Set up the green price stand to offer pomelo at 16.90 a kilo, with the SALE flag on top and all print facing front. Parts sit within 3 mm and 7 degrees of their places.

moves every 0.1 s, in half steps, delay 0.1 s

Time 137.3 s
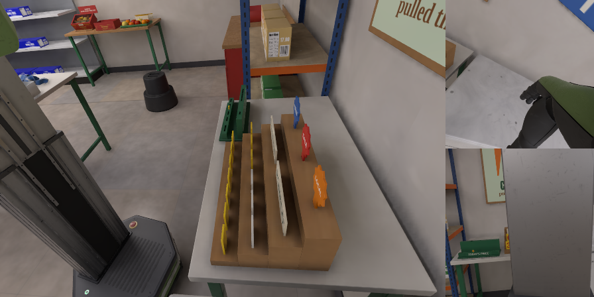C539 R448558242500600500595500468096t515488623i521606624m504606625r487607622e379457269

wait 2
Ri501500500r500489501
Ri502500500m501500500r500458494
Rm502500500r502437467
Rm502500500r503452448
Ri501500500r502481459
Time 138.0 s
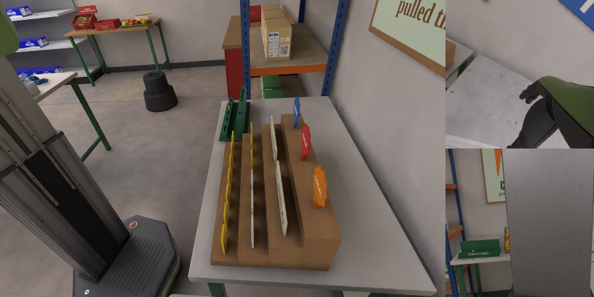C539 R448558242500600500595500468096t515488623i523606624m506606625r489542589e379457269

Rr501497481
Rr500499493
Rr500500495
B500500503
B501500509
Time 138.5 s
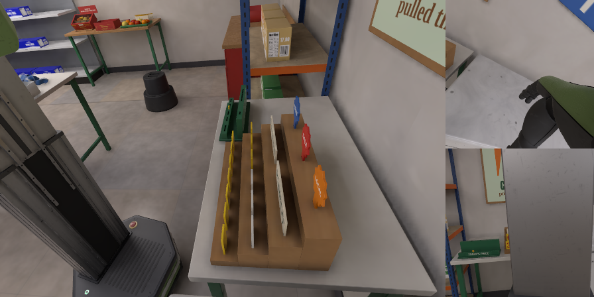C539 R448558243500600500595500468096t515488623i524605624m506606625r490540567e379457269

B502500519
B502500529
R505500503 B503500539
B504500547
R503500503 B504500554
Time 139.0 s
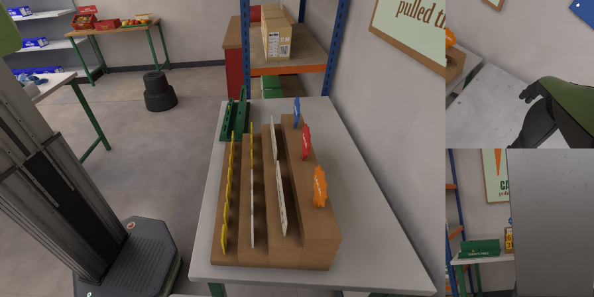C539 R469558258500600500598500482096t515488623i524605624m506606625r490540566e394457273

B505500560
R500500502 B506500566
B506500571
R503500503 B506500575
B506501579
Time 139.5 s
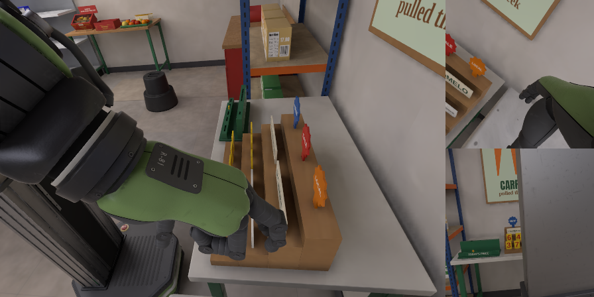C539 R499558291500600500600500505096t515488623i524605624m506606625r490540566e425457289

B506501580
B507501581
B507501580
B507501578
B506501575
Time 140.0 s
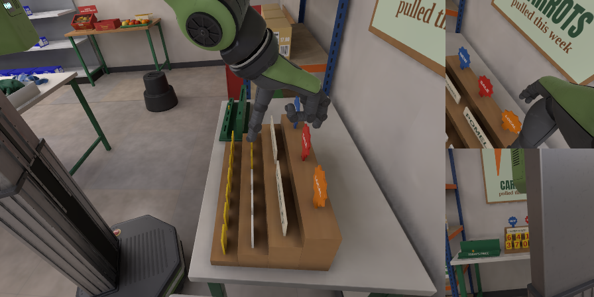C539 R524558341500600500594500535096t515488623i524605624m506606625r490540566e454457318

B506501571
B505501567
R498498499 B505500561
B504500553
B504500545
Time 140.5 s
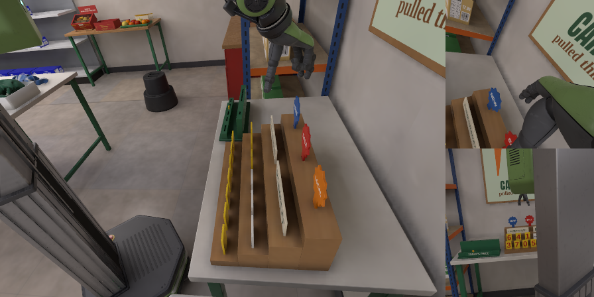C539 R533558389500600500581500558096t515488623i524605624m506606625r490540566e471457346

B503500538
R499498496 B502500530
B501500520
B501500510
R499500496
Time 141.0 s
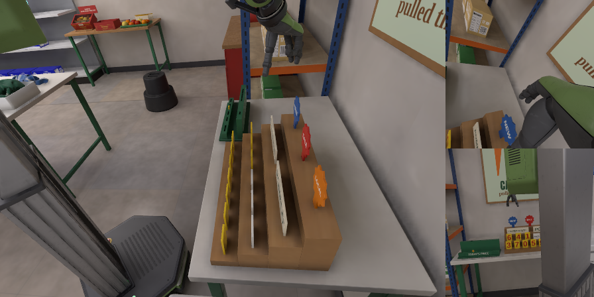C539 R533558404500600500576500565096t515488623i524605624m506606625r490540566e475457358

hold
hold
hold
hold
R482514478505506495500t500504501i500493501m500496500
R465530451512512489500t500512501i500485501m500488500
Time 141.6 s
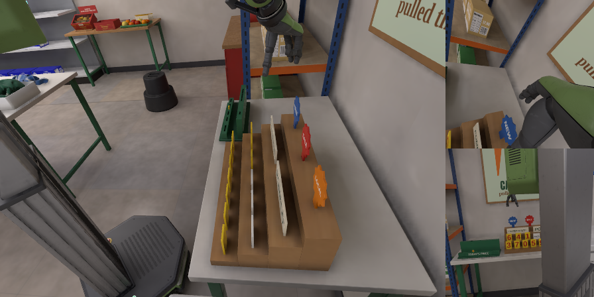C539 R533558403501600500577499564096t515488623i524605624m506606625r490540566e475458355

R450538430515516486500t500511501i500486500m500488500
R442540424515518484500t500512500i500489500m500488500
R442542430513522485500t500512500i500488500m500488500
R446542439509522485500t500513500i500488500m500488500
R451540450507522486500t500512500i500488500m500488500
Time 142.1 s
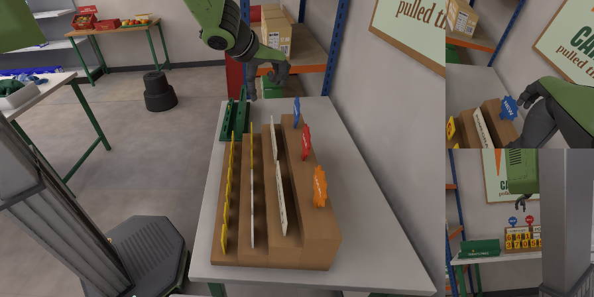C539 R520569385515598512585481549062t515507624i524582625m506586625r490540566e465477319

R457540457505522488500t500511500i500488500m500488500
R460544464504522491500t500510500i500488500m500488500
R465546474500524492500t500509500i500495500m500488500
R472550486499526494500t500510500i500494500m500495500
R479554497494530499500t500508500m500495500
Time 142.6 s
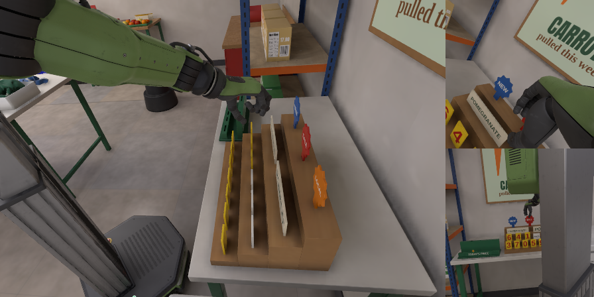C539 R509582375528596509592471526026t515525625i524566626m506567625r490540566e441517302

R483558506489530507500t500504500m500496500
R489556515489530513500t500501499m500498499
R496550516488528519500t500506498i500497499m500497499r500500498
R499546515489526521500t500501500i500499500m500499500r500500499
R503544514490524525500t500504500i500498500m500498500
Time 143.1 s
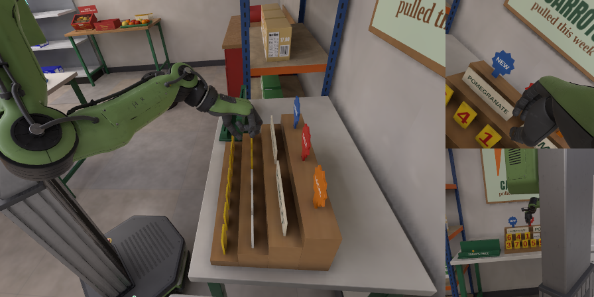C539 R506596377515599493599485502015t515532623i524561625m506563625r490540565e428551321

R503536514491520523500t500498501i500502500m500501500r500500501
R503526512493514520500m500501500
R501516506495508512500
R500506500499504504500
hold
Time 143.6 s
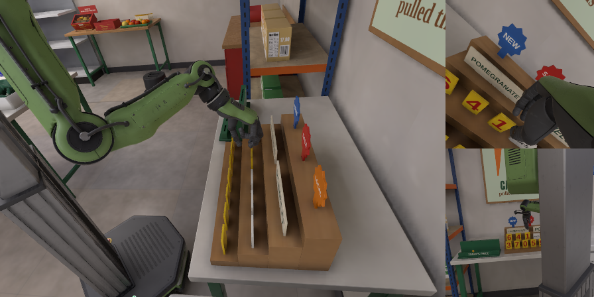C539 R506603379499599486600500491018t515531624i524563625m506563625r490540566e429559335

hold
R518526498502500500500
R534554498504500501500
R526566498508500500500
R510562498510498498500t500504500i500497500m500497500
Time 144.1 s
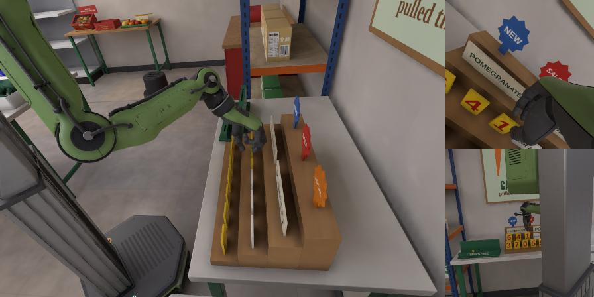C539 R510611379499599488600500490018t515530624i524563625m506563625r490540566e430560338

R499540496t500505500i500496500m500496500
R498514499502500500500t500505500i500496500m500496500
Rt500505500i500496500m500496500
Rt500504500i500496500m500496500
R500486502t500504500i500496500m500496500
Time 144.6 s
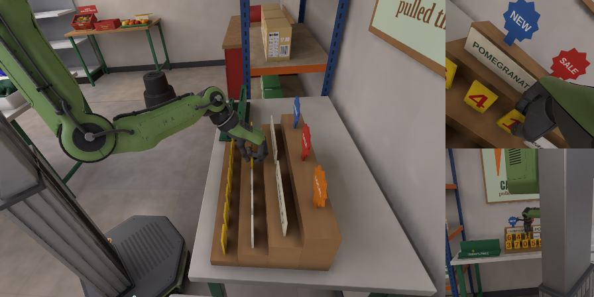C539 R511618379499600492600500491006t515537624i524558625m506558625r490540566e428561338

R500472502498500499500t500505500i500495500m500495500
R500460502494500499500t500501500i500498500m501500500
R502448501492502500500t500506498i499498499m500499499r500500499
R507430494490508500500t501511495i499497498m500496497r500500497
R510418483486516503500t501514495i498495498m499494497
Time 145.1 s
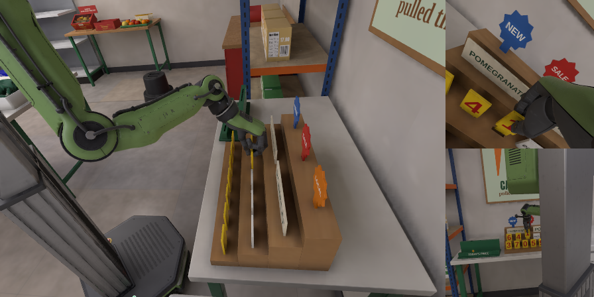C539 R511605378499599487599499488001t515539624i524555625m507556625r490540565e432558337

R513428468486526503500r500500497
R509448454490532502500t501512496i499493498m499494497r500500497
R507462447490534502500
R507472445492536500500i499493497r500500497
R507480445494536499500
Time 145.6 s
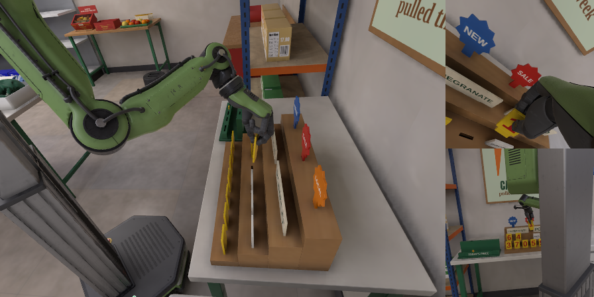C539 R514592368493597479593499464000t515540624i524555626m506556625r490540561e440553336

R505482443493534498500r500501497
R505484443493534496500
R505486443493534496500
R503486444492536494500r500501499
R501486444492534494500
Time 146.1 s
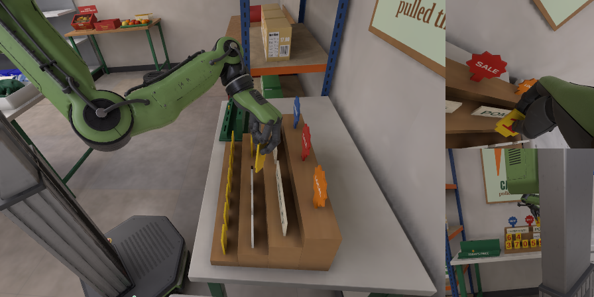C539 R515588351488596476573492432000t515540624i524555625m506556625r490542557e445548332

R501486444492534492500
R501486444492532492500r500501499
R501488452492528492500
R499490463494522493500
R499494480497512497500
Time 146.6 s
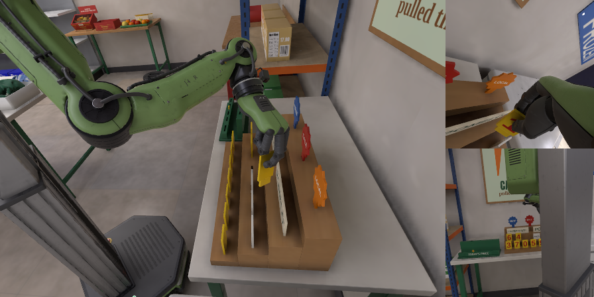C539 R516584338488596473551483416000t515540624i524555625m506556625r490543556e447544329

R499498494498504499500
hold
hold
B500500501
B501500505
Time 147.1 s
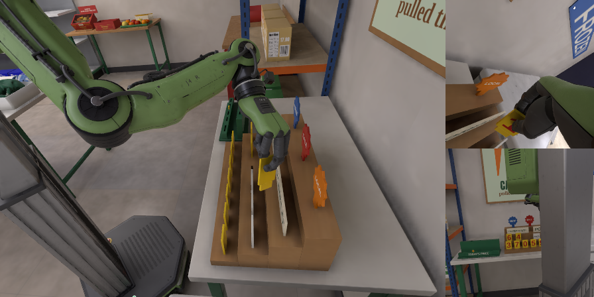C539 R515584337488596473549482415000t515540624i524555625m506556625r490543556e447544329

B502500513
B503500524
B504500533
R501498504500500500500 B505500542
B507500549
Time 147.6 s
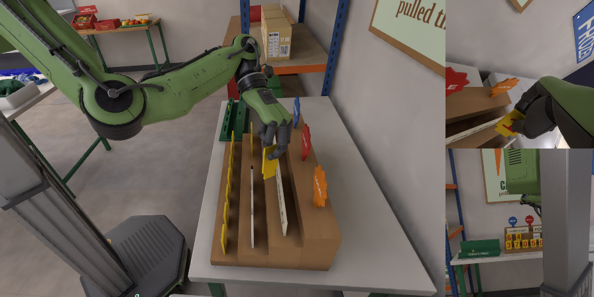C539 R520584351491596472556482419000t515540624i524555625m506556625r490543556e454544339

B508500557
R500500502 B509500563
B509501569
R499500502 B510501573
B510501577
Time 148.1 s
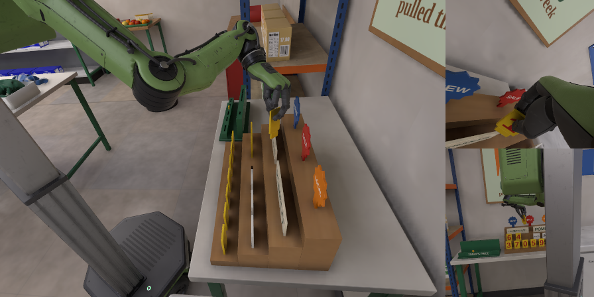C539 R528584400498596471575482437000t515540624i524555625m506556625r490543556e467544369

R499498502 B510501578
B511501580
B511501580
B511501580
B510501577
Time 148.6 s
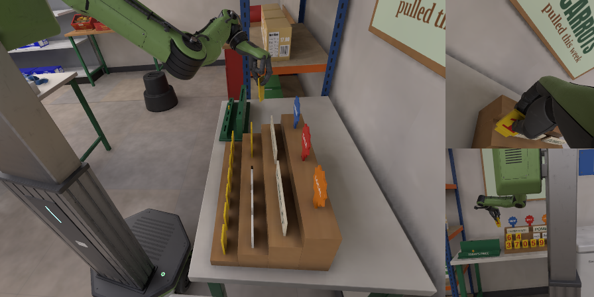C539 R523584450506596472590482460000t515540624i524555625m506556625r490543556e472544408

B510501573
B509501568
B509501563
B508501557
R500500500 B506501549
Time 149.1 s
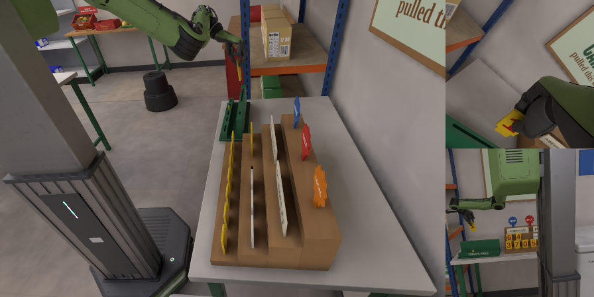C539 R502584499514596474598482487000t515540624i524555625m506556625r490543556e467544440

R500500498 B505501541
B504501532
B503500524
B502500515
R502500500
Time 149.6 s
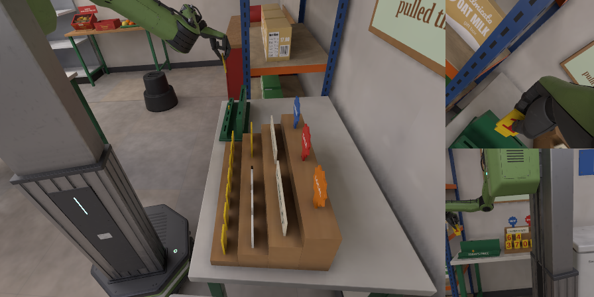C539 R491584516517596476598482497000t515540624i524555625m506556625r490543556e462544454

hold
hold
R500500498
hold
hold
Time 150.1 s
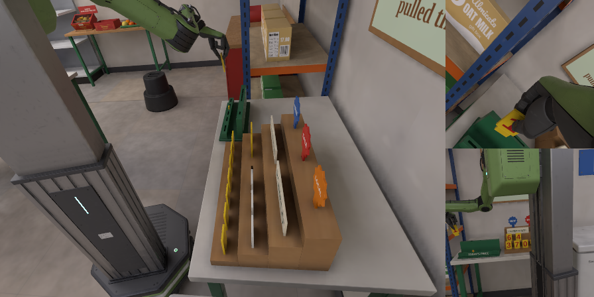C539 R491584516517596476598482498000t515540624i524555625m506556625r490543556e462543454

R502500501
R515506502495506503500
R528516505490510509500
R530544505490512511500
R529572499496512509500
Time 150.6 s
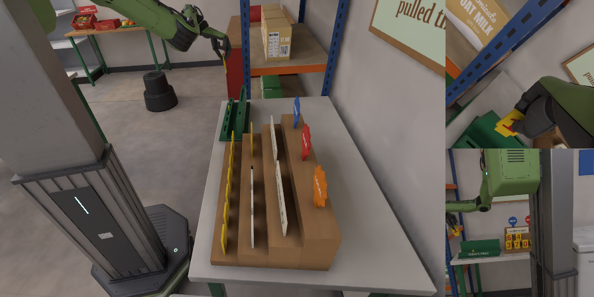C539 R495587517512595471599486494000t515540624i524555625m506556625r490543556e460544459

R517586492505508505500
R504586484515504501500
R497580480518502498500
R495570479518502498500
R494552485514502499500
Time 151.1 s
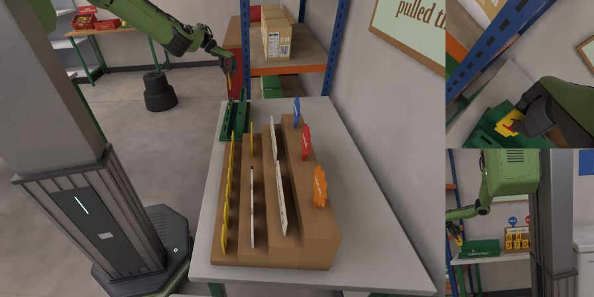C539 R497610514507597478599490487000t515540624i524555625m506556625r490543556e455549455

R496532493508500500500
R498514499504500501500
hold
hold
R500508498502498500500
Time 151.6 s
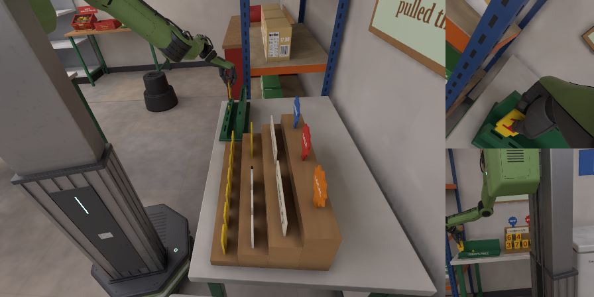C539 R497616512507598484598490486000t515540624i524555625m506556625r490543556e455551453

R499518496504498501500
R499518496
R501514498504500501500
R501514498
R499512496504498501500
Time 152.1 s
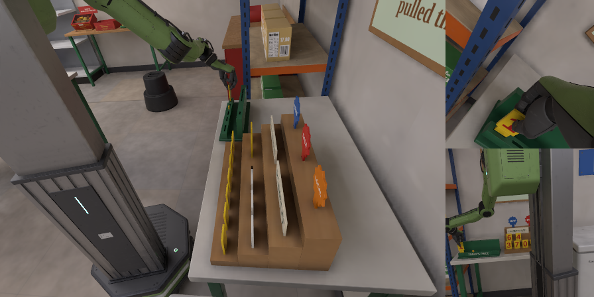C539 R497620512507599487599491486000t515540624i524555625m506556625r490543556e454552451

R500506498
hold
R500500500
hold
hold
R500506500
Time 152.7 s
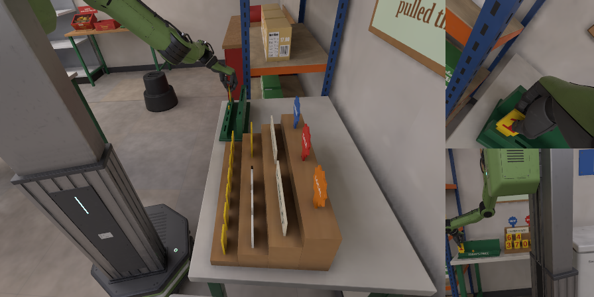C539 R497622511507599488599492487000t515540624i524555625m506556625r490543556e454552451

R500510498502500501500t501508497i499495498m500495498
R500512498t500503499i500498499m500498499
R500512498502502501500t500499500i500501500m500501500
Rt500498500i500503500m500502500
R500498500500500500500t500497500i500504500m500504500
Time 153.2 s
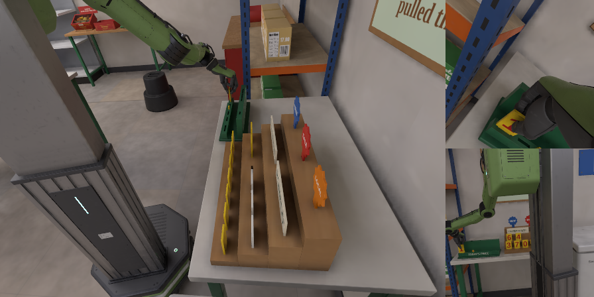C539 R497624511506599490599493486004t515538624i524557625m506557625r490543556e453552451

R500482500496500499500t500496500i500504500m500504500
R499464502491500498500t500494500i500505500m500505500r500498504
R496442507485498498500r500499505
R494430510479496499500r500499506
R482440519482486502500r500499506
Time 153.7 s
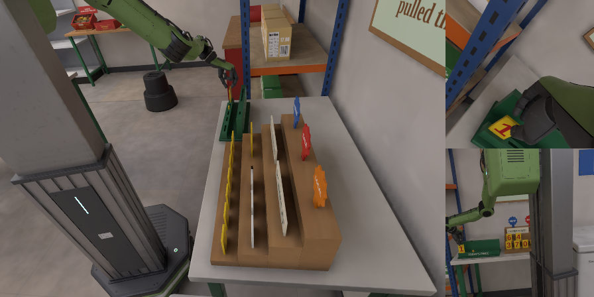C539 R496613512508598480599490488016t515531624i524563625m506563625r490542561e455550453

R468460528487476507500
R462478530494470508500r500499503
R462488530498470507500
R467496525499474506500
R472498521501478504500
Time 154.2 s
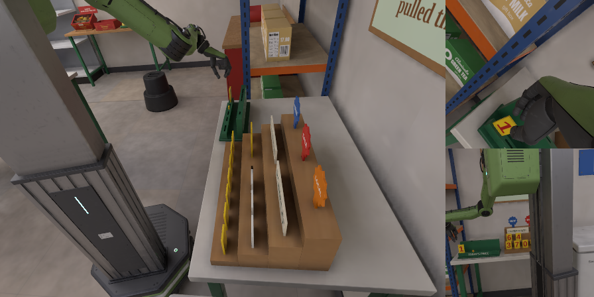C539 R487606519508597476599496514017t515531624i524563625m506563625r490540566e455550453

R484500512500488502500
hold
hold
hold
R498500500500500500500 B497500496
B487500486
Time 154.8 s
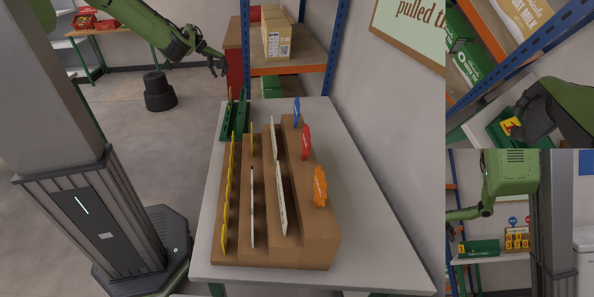C539 R485606521508597476598497519017t515531624i524563625m506563625r490540566e455551452

B473501470
R503498489 B459502455
B449502445
B443503439
R498498499 B440503435
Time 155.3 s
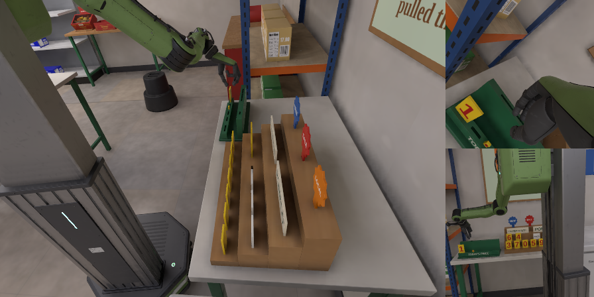C539 R503607481504597475600497504017t515531624i524563625m506563625r490540566e463551413

B441504436
B446503441
B454502450
B465502463
B479501476
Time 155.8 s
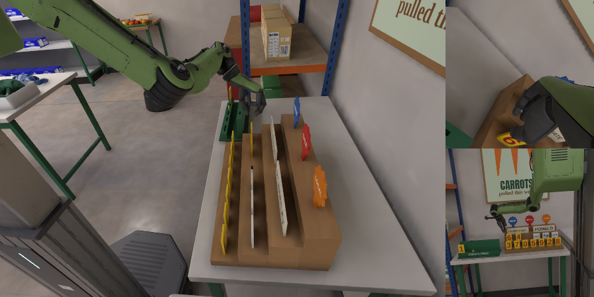C539 R517606418499597475598497482017t515531624i524563625m506563625r490540566e463551365

R499500511 B492501492
hold
hold
hold
hold
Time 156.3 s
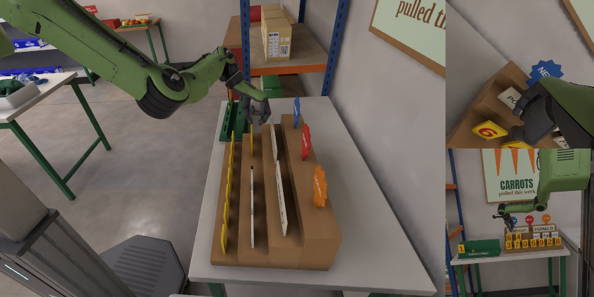C539 R517607413498597475598497480017t515531624i524563625m506563625r490540566e463551362

hold
hold
hold
hold
hold
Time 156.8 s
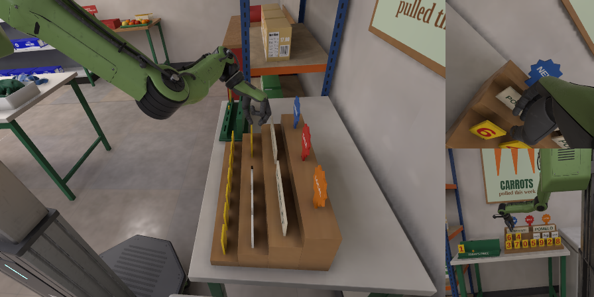C539 R517606412498597475598497480017t515531624i524563625m506563625r490540566e463551361

R491494513500492502500 B500500500
R484496527503484503500
R484524527509484502500
R490552517515488501500
R493556506515494501500
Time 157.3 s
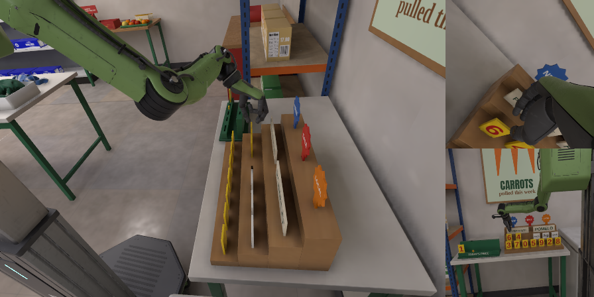C539 R515610416499598479599499489017t515531624i524563625m506563625r490540566e460553361

R498544500513498501500t500504500i500497500m500496500
R500526500t500505500i500496500
R498512500t500505500i500496500m500496500
R499502502502500500500t500504500i500496500m500496500
R500498500t500504500i500496500m500496500
